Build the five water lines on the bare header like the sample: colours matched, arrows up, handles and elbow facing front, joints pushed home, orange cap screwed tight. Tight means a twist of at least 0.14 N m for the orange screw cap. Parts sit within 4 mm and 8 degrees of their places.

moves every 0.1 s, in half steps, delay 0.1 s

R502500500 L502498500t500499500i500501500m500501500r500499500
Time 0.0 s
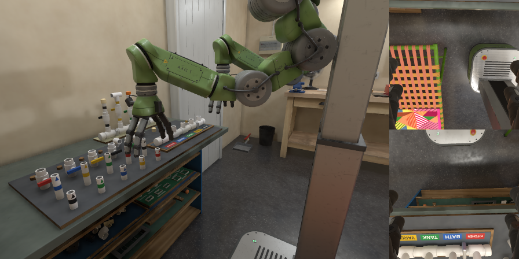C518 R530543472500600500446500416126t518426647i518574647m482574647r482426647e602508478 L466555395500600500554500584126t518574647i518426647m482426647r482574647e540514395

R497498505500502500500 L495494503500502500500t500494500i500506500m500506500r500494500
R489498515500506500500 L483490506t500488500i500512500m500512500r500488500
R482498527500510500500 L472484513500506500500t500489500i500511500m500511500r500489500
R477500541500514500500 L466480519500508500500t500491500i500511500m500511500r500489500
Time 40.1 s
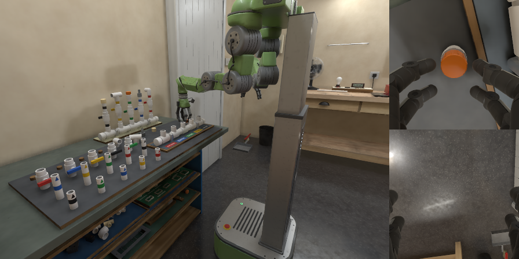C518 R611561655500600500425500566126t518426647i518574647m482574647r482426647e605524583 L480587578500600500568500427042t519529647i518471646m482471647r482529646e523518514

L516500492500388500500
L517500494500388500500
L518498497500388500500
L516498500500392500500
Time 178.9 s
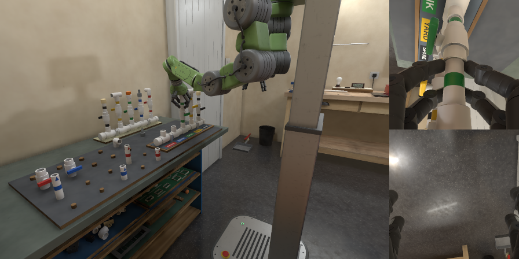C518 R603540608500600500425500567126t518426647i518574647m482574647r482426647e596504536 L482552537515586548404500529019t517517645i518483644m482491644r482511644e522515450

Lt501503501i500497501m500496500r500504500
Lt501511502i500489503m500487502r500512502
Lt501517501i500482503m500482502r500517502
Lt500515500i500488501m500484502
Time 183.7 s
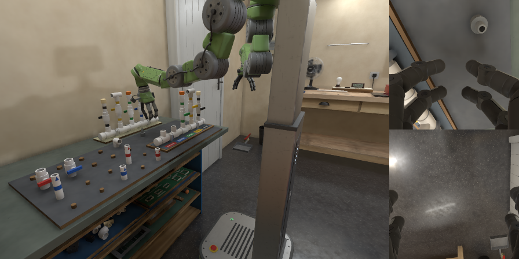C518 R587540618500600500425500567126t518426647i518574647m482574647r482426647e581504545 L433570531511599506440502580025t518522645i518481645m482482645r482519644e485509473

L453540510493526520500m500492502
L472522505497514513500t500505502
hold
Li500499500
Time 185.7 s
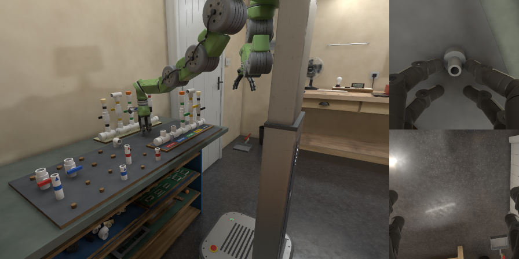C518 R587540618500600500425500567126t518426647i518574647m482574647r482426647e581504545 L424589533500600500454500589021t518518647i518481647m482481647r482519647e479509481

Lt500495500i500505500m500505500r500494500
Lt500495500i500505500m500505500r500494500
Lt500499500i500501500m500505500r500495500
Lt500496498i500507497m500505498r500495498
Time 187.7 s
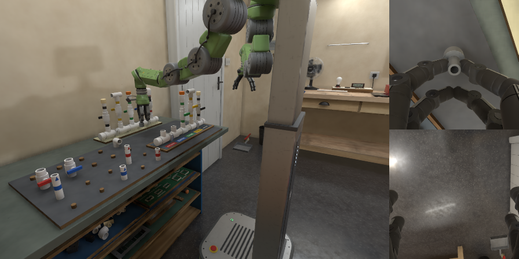C518 R587540617500600500425500567126t518426647i518574647m482574647r482426647e581504544 L424573532500600499454500589008t519512646i518487646m482494643r482505644e480507479

B485544500
B482553500
B480559500
B479562501
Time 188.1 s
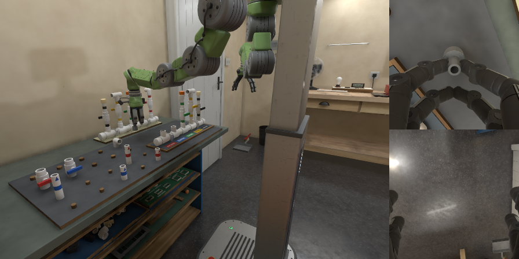C518 R582539596500600500425500567126t518426647i518574647m482574647r482426647e577504526 L419573512500600500454500589008t519512646i518487646m482494643r482505644e476507462

B480560501
B482554500
B484546500
B488535500
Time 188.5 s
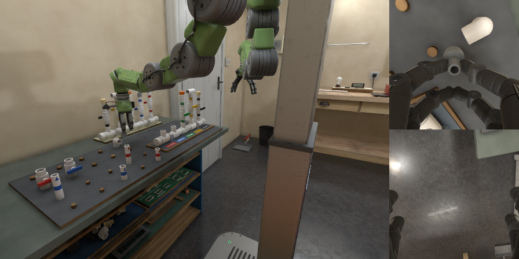C518 R576539574500600501425500566126t518426647i518574647m482574647r482426647e571504502 L413573489500600500454500589008t519512646i518487646m482494643r482505644e470507437

B492522500
B497509500
hold
hold
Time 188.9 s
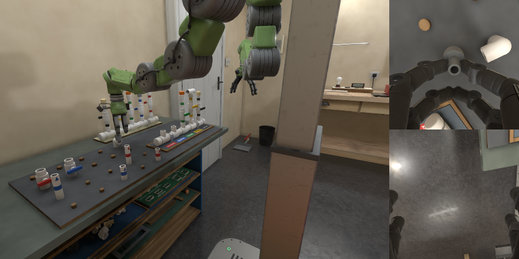C518 R574539562501600501425500566126t518426647i518574647m482574647r482426647e568504492 L411573478500600500453500589008t519512646i518487646m482494643r482505644e467507426

hold
Lt500488495i500515494
hold
hold
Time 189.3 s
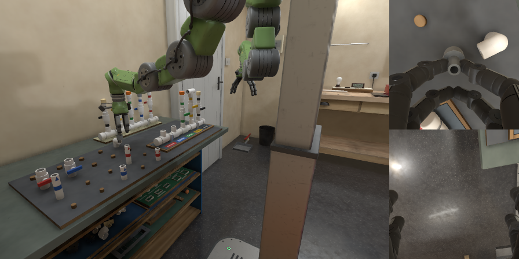C518 R574540565500600500425500566126t518426647i518574647m482574647r482426647e568504492 L411573480500600500453500589008t519511646i518487646m482494643r482505644e468507426

hold
hold
hold
L501498496
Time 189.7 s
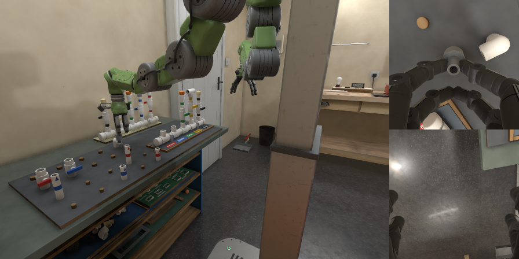C518 R574540564500600500425500566126t518426647i518574647m482574647r482426647e568504492 L411573479500600500453500589008t519511646i518487646m482494643r482505644e467507426

L493494471500496500500
L483492440500490500500
L476490415500482500500
L471488402500478500500
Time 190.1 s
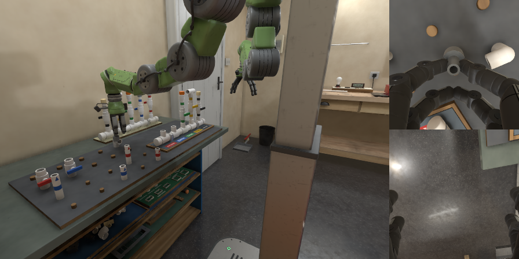C518 R574540564500600500425500566126t518426647i518574647m482574647r482426647e568504492 L409572472500600500449500586008t519511646i518487646m482494643r482505644e468508423

L467486397500476500500
L467488395500472498500
L467486397500470498500
L467486397500470500500
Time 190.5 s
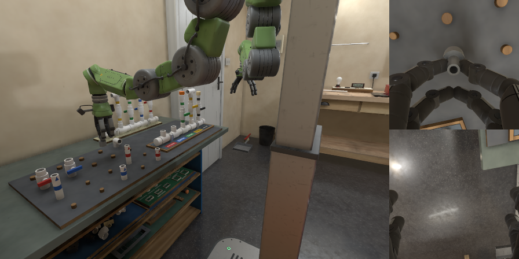C518 R574540564500600500425500566126t518426647i518574647m482574647r482426647e568504492 L402569451500600501434500575008t519511646i518487646m482494643r482505644e468512412

L467486395498468500500
L467488397498468499500
L467486397498468500500
L467486395500470500500
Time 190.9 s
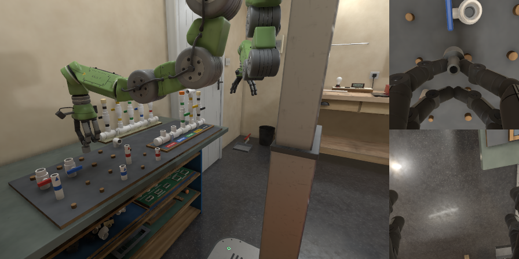C518 R574540564500600500425500566126t518426647i518574647m482574647r482426647e568504492 L395567430500600500419500558008t519511646i518487646m482494643r482505644e467512403

L469486394500470500500
L467486397498472500500
L469488403498474500500
L472488408500478500500
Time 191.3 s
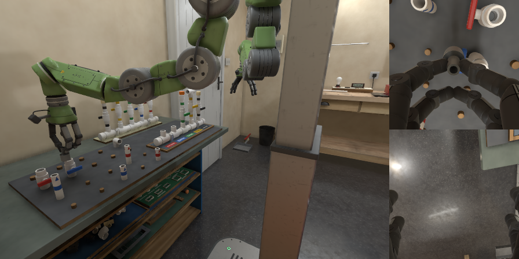C518 R574540564500600500425500566126t518426647i518574647m482574647r482426647e568504492 L388564409500600500408500540008t519511646i518487646m482494643r482505644e464511394

L476488422500484500500
L483490440498490500500
L491492465
hold
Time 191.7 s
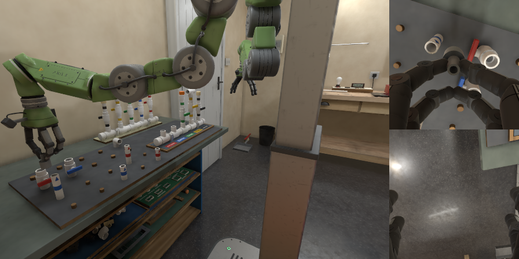C518 R574539564500600500425500566126t518426647i518574647m482574647r482426647e568504492 L383562394500600500405500530008t519511646i518487646m482494643r482505644e460508388

hold
hold
hold
L521502495
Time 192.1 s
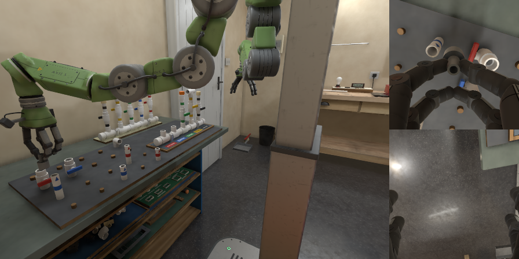C518 R574540564500600500425500566126t518426647i518574647m482574647r482426647e568504492 L383562394500600500405500530008t519511646i518487646m482494643r482505644e460508387

L540504488
L544512487
L536516489
L521520493
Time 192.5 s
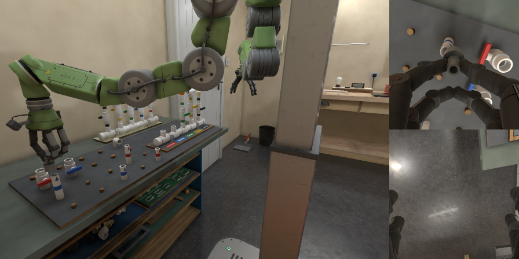C518 R574539564500600500425500566126t518426647i518574647m482574647r482426647e568504492 L390564392500600500405500530008t519511646i518487646m482494643r482505644e466511386

L507518496
L500516498
L500514500
L502512500
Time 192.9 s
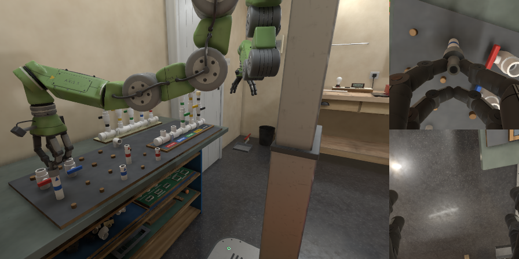C518 R574540564500600500425500566126t518426647i518574647m482574647r482426647e568504492 L392568391500600500405500530008t519511646i518487646m482494643r482505644e468514386

L502510500
L501508498
L501502498498498500500
hold
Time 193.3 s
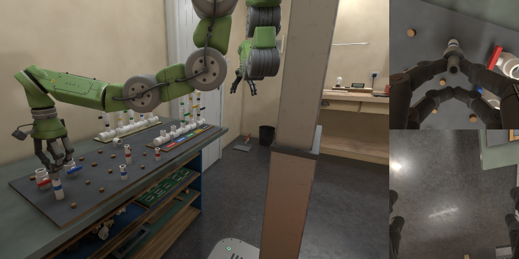C518 R574540564500600500425500566126t518426647i518574647m482574647r482426647e568504492 L392570391500600500405500530008t519511646i518487646m482494643r482505644e468515386

L502498500500500500500
hold
L502500500
L502506500
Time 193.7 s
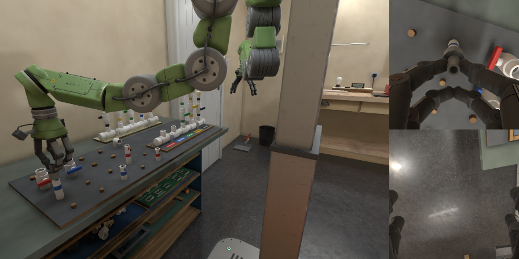C518 R574540564500600500425500566126t518426647i518574647m482574647r482426647e568504492 L392570391500600499405500530008t519511646i518487646m482494643r482505644e468515386

L502514500
L502514500
L504514499
L506518499
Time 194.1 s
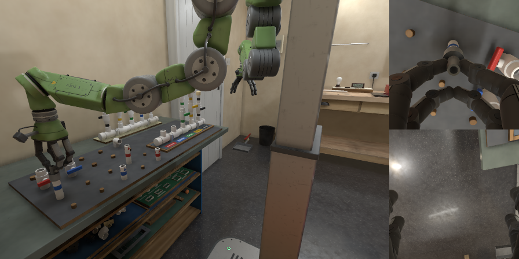C518 R574540564500600500425500566126t518426647i518574647m482574647r482426647e568504492 L391572391500600499405500530008t519511646i518487646m482494643r482505644e468515386

L508522498
L506526499
L506530499
L508532498
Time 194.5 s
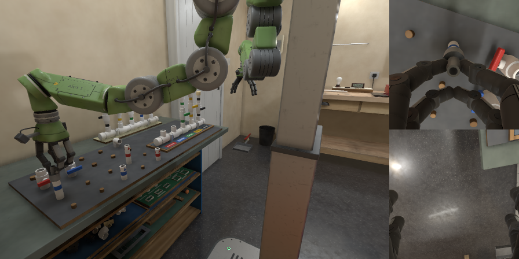C518 R574540564500600500425500566126t518426647i518574647m482574647r482426647e568504492 L392573391499600498405499530009t519511646i518486645m482494643r482505644e469516386

L508534498
L508536498
hold
hold
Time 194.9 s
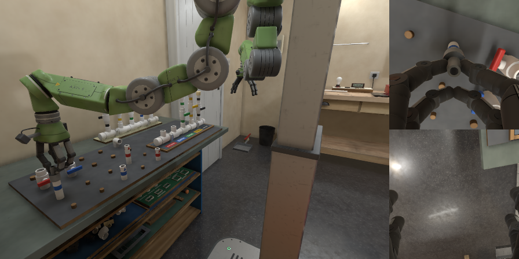C518 R575540564500600500425500566126t518426647i518574647m482574647r482426647e568504492 L392573391498600498405499530009t519512646i518487644m482494643r482505644e469517386

L504516499
L500498498
L498484499
L499472502t500489496i500517494
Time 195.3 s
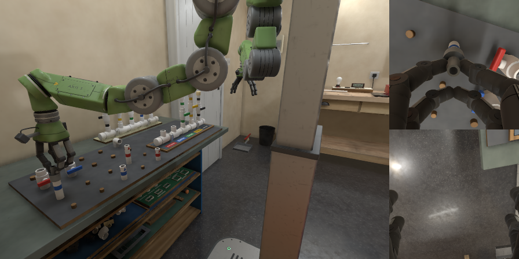C518 R574540564500600500425500566126t518426647i518574647m482574647r482426647e568504492 L392572391500600498405500530009t519511646i518486646m482494643r482505644e469516386

L501458520
L501446543
L499442570
L496442588
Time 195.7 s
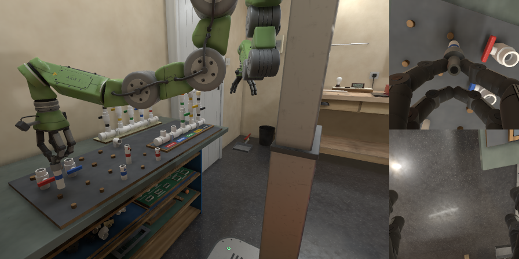C518 R574539564500600501425500566126t518426647i518574647m482574647r482426647e568504492 L391564397500600499405500530009t519512647i518487646m482494643r482505644e468512388

L494442597
L493446593
L495454578
L498464558
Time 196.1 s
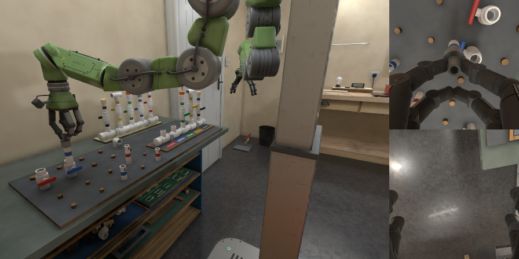C518 R574540564500600500425500566126t518426647i518574647m482574647r482426647e568504492 L390552417500600499405500530009t519512647i518487646m482494643r482505644e464505396

L502480531
L502492510
hold
hold
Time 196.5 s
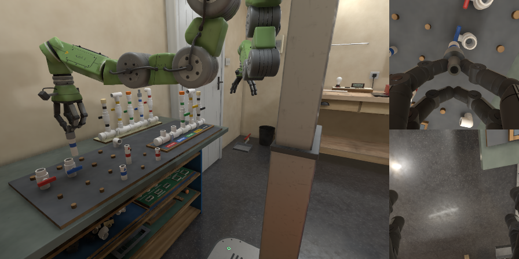C518 R574540564500600500425500566126t518426647i518574647m482574647r482426647e568504492 L390549423500600499405500530009t519512647i518487646m482494643r482505644e462501400

hold
hold
L480500503
L461504510
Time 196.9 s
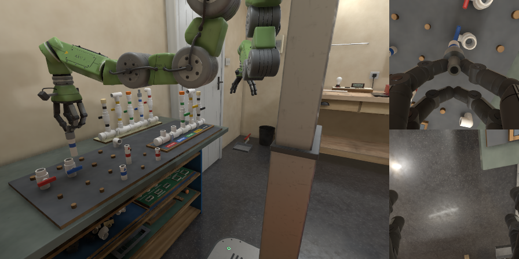C518 R574540564500600500425500566126t518426647i518574647m482574647r482426647e568504492 L389549423500600499405500530009t519512647i518487646m482494643r482505644e462501400

L457512511500500502500
L467520508
L482518503
L494514500
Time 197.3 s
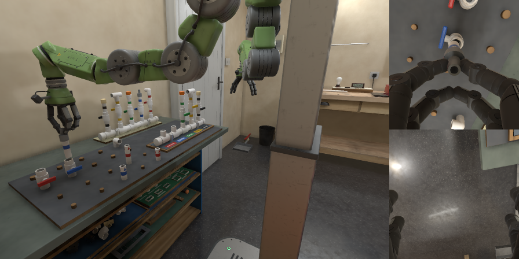C518 R574540564500600500425500566126t518426647i518574647m482574647r482426647e568504492 L381552425500600499405500530009t519512647i518487646m482494643r482505644e455498402

L503514497
L504514499
L502514500
L500512500
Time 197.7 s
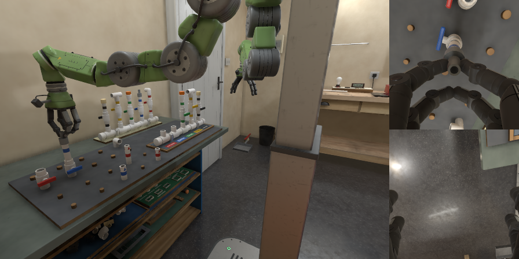C518 R574539564500600500425500566126t518426647i518574647m482574647r482426647e568504492 L381555425500600499405500530009t519512647i518487646m482494643r482505644e454500402

L501508498
L501502498
Li500517492
hold
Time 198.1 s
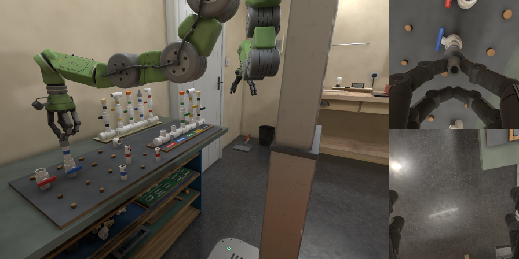C518 R574540564500600500425500566126t518426647i518574647m482574647r482426647e568504492 L381557425499600499405500530009t519512647i518487646m482494643r482505644e454501402

hold
hold
L502506500
L501514498
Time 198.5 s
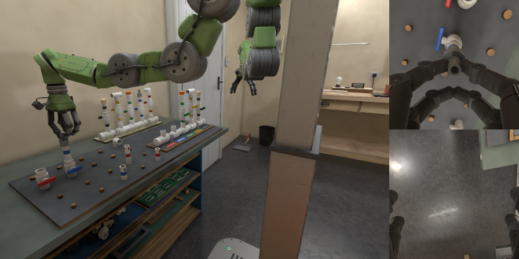C518 R574540564500600500425500566126t518426647i518574647m482574647r482426647e568504492 L381557425499600499405500530009t519512647i518488646m482494643r482505644e454501402

L503516497
L503512497
L506514499
L506518499
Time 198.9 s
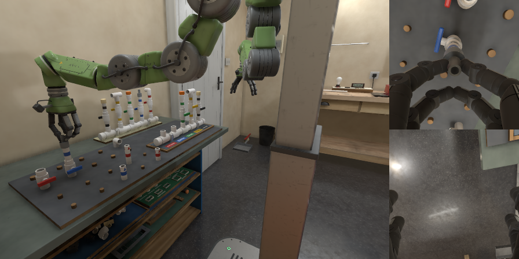C518 R574540564500600500425500566126t518426647i518574647m482574647r482426647e568504492 L381559425499600499405499530009t519512647i518488645m482494643r482505644e455502402

L505522497
L505526497
L507530496
L507532496t500488495i500516495
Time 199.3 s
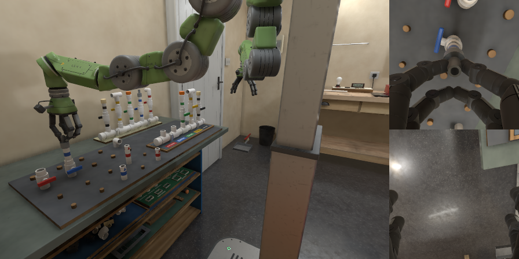C518 R574540564500600500425500566126t518426647i518574647m482574647r482426647e568504492 L381560425498600499405498530009t519512647i518488645m482494643r482505644e455502402

hold
hold
hold
L501514496t500491496i500512496m500507497r500493497
L500500498t500497499i500504499m500502499r500498499
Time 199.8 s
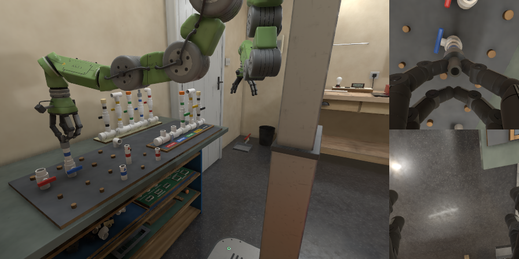C518 R574540564500600500425500566126t518426647i518574647m482574647r482426647e568504492 L381560425497600499405498530009t519513646i518488644m482494643r482505644e455503402

L498498499t500501500i500499500m500499500r500501500
L500498498t500501500m500499500r500501500
Lt500502500i500499500m500498500r500502500
Lt500502500i500498500m500498500r500502500
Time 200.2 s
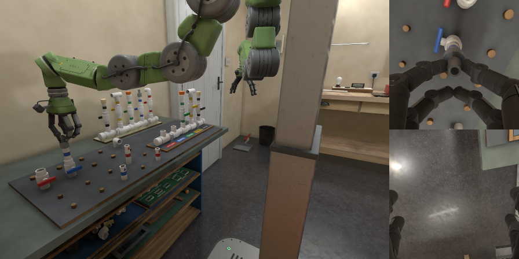C518 R573540564501600500425500566126t518426647i518574647m482574647r482426647e568504492 L380560425499600499405500530012t519514647i518486645m482492644r482507644e455502402

Lt500506500i500494501m500493501r500508501
Lt500511500i500487501m500486502r500515502
Lt500513500i500485501m500482502r500519502
Li500489501m500486502
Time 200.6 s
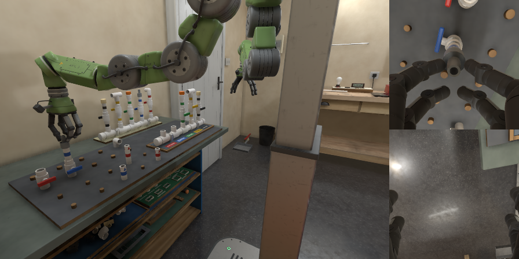C518 R574540564500600500425500566126t518426647i518574647m482574647r482426647e568504492 L381559425499600499405500530025t519521647i518480646m482485645r482515645e455502402

Li500496501m500491501r500509501
L501502498
L503520497
L503540497
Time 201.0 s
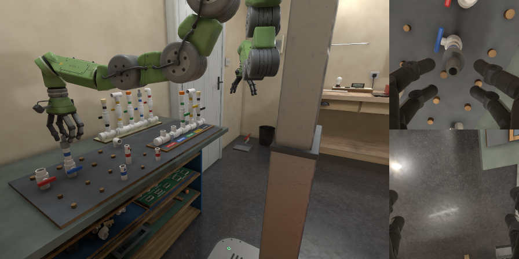C518 R574540564500600500425500566126t518426647i518574647m482574647r482426647e568504492 L381560425499600499405500530044t519530647i518470647m482471647r482529647e455502402

L501560498
L500566498502500500500
L501560498
L501546498
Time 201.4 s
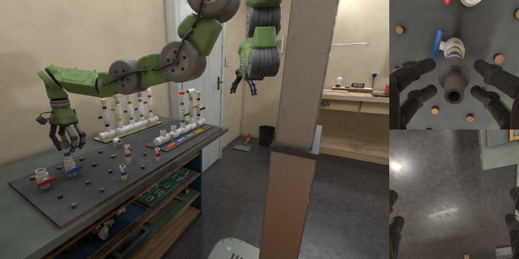C518 R574540564500600500425500566126t518426647i518574647m482574647r482426647e568504492 L381571425500600500405500530044t519530647i518470647m482471647r482530647e454506402

L501524498
L501506498
hold
hold
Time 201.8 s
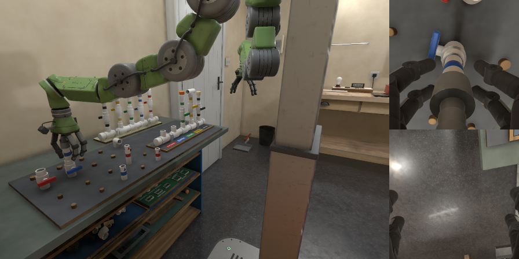C518 R574540564500600500425500566126t518426647i518574647m482574647r482426647e568504492 L381577425500600500405500530044t519530647i518470647m482471647r482530647e454507402

Le498506500
Le497516503
hold
Le497522503
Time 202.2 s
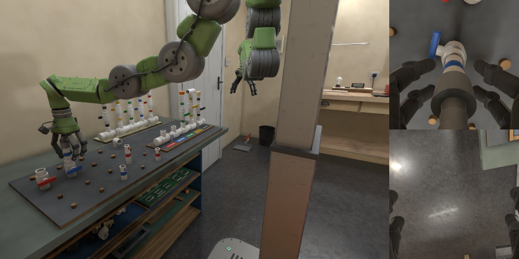C518 R574540564500600500425500566126t518426647i518574647m482574647r482426647e568504492 L381577425500600500405500530044t519530647i518470647m482471647r482530647e454509401

Lt500499500i500501500m500501500r500499500
Lt500494500i500507500m500506500r500493500
Lt500488500i500512500m500512500r500488500
L502498500500498500500t500488500i500513500m500512500r500487500
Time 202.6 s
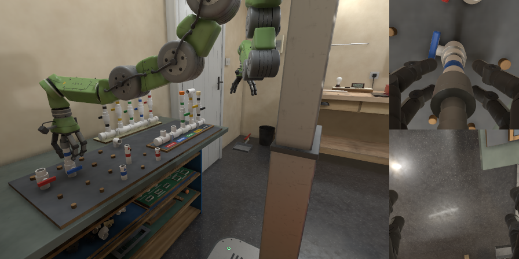C518 R574540564500600500425500566126t518426647i518574647m482574647r482426647e568504492 L381577425500600500405500530036t519526647i518474647m482474647r482526647e454509401

L502498500500496500500t500488500i500512500m500512500r500488500
Lt500496499i500506498m500505498r500494498
Lt500495497i500510495m500508496r500492496
Lt500492496i500514493m500510495r500490495
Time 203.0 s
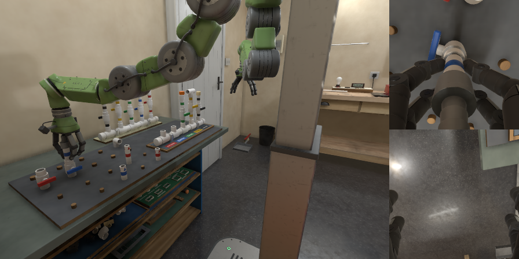C518 R574540564500600500425500566126t518426647i518574647m482574647r482426647e568504492 L381577425500600500404500528017t519517647i518483647m482486646r482513646e454509402

Li500512495
Lt500490496i500512496
hold
hold
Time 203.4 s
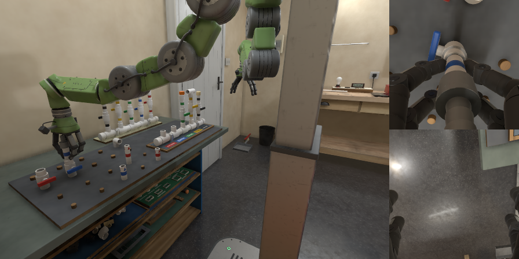C518 R574540564500600500425500566126t518426647i518574647m482574647r482426647e568504492 L381577425500600500404500528016t519516646i518484646m482493642r482506643e454509402

hold
L501490498
L501478498
L515466496
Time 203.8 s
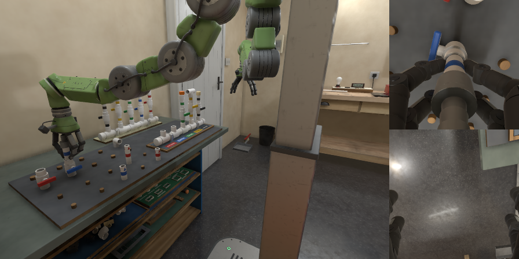C518 R574540564500600500425500566126t518426647i518574647m482574647r482426647e568504492 L381576425500600500404500528016t519516646i518484646m482493642r482506643e454509401

L538462494
L565462489
L589462485
L603464482
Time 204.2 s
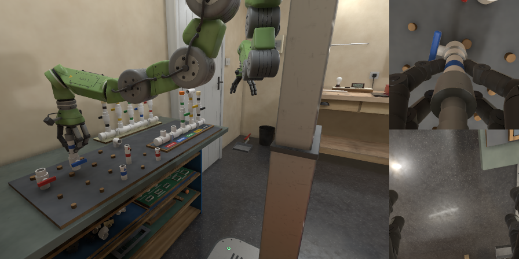C518 R574540564500600500425500566126t518426647i518574647m482574647r482426647e568504492 L390569424499600500404499528016t519516646i518484646m482493642r482506643e461511400

L607466483
L607466483499502496500
L605468481
L605468481
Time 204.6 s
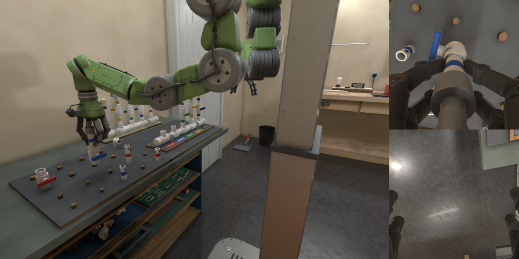C518 R574540564500600500425500566126t518426647i518574647m482574647r482426647e568504492 L411561420499600500404498529016t519516646i518484646m482493642r482506643e481516395

L607470483
L605472483499502496500
L603478482
L583496485
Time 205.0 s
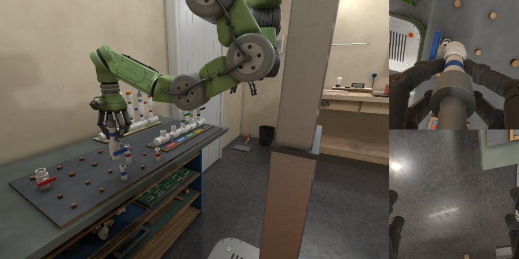C518 R574540564500600500425500566126t518426647i518574647m482574647r482426647e568504492 L432555417499600500405499530016t519516646i518484646m482493642r482506643e499514389

L557518489
L531524492
hold
L501504498
